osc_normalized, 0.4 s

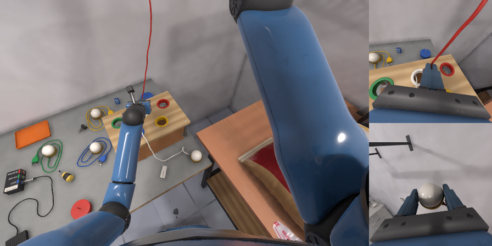R 735 -1 1855, 67 74 -10, 74 -67 0, 61. L 693 106 1095, 84 -5 -54, -5 -100 1, 4. Base. Head -8 55. Camera 103 -8 1733, 57 -8 -82, -14 -99 0

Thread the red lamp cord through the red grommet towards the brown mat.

[0.012, 0.032, -0.016, -0.038, 0.040, -0.013, -0.10, 0.050, -0.098, -0.001, 0.001, 0.014, -0.001, 1.00, 0.000, 0.000, 0.000, 0.000, 0.000]
